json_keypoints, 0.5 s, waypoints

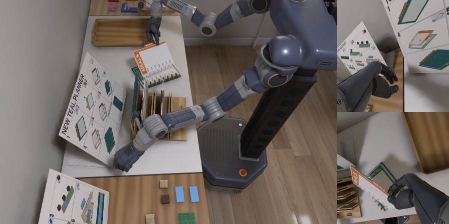R 538 -199 138, -44 72 -53, 58 -22 -78, 0, tips 16 39 124, 24 54 125, 7 52 124, -10 42 56, -22 42 51. L 567 468 96, 5 3 -100, -80 -60 -6, 8, tips 15 -36 125, 23 -58 126, 6 -58 125, -10 -40 66, -22 -39 59. Base. Camera 393 879 1075, 3 -57 -82, -99 -11 4
{"right": {"points": [591.6, -285.1, 201.4, 532.6, -196.3, 145.4, 544.2, -200.8, 129.7], "thumb": [15.8, 39.3, 124.2], "index": [24.0, 53.9, 125.3], "middle": [7.3, 52.2, 124.0], "ring": [-10.0, 42.5, 55.9], "little": [-21.9, 42.2, 51.1]}, "left": {"points": [561.4, 464.0, 215.6, 556.0, 459.6, 95.0, 578.3, 476.3, 96.6], "thumb": [14.7, -35.5, 124.8], "index": [23.4, -58.3, 125.5], "middle": [6.2, -58.4, 125.1], "ring": [-10.1, -40.0, 65.7], "little": [-21.8, -39.4, 59.2]}, "base": [0.0, 0.0, 0.000]}

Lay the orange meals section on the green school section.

{"right": {"points": [596.6, -306.8, 162.1, 533.6, -213.5, 119.1, 540.6, -219.2, 101.3], "thumb": [18.0, 59.7, 116.0], "index": [20.9, 44.1, 121.3], "middle": [5.3, 45.2, 121.0], "ring": [-10.0, 43.5, 55.9], "little": [-21.6, 42.2, 51.1]}, "left": {"points": [561.3, 464.3, 215.6, 555.9, 459.8, 95.0, 578.1, 476.4, 96.6], "thumb": [14.0, -34.7, 124.5], "index": [23.5, -58.9, 125.6], "ring": [-10.1, -40.0, 65.8], "little": [-21.6, -39.4, 59.2]}}
